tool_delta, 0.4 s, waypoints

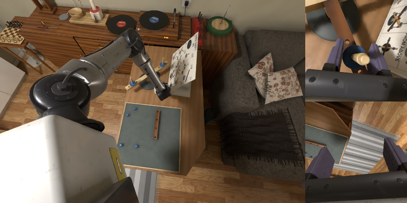R 455 394 -130, 0 100 0, 41 0 -91, 94. L 51 778 451, -8 68 73, 99 0 11, 45. Base. Head 66 68. Camera 908, 0 92 38, 100 0 0

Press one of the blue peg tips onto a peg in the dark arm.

R500500500 L500500500500500500513 B500500500 E499500
